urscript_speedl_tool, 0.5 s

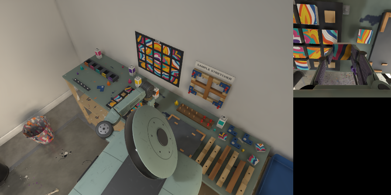R -32 1078 773, 0 100 1, 80 0 -60, 49. Base. Camera 1162, -3 77 64, 100 4 0

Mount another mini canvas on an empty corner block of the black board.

speedl(in_tool([-0.166, -0.084, 0.011, -0.01, 0.01, 0.09]), a=5)
rq_move(167)
set_base([0.000, 0.000, 0.000])
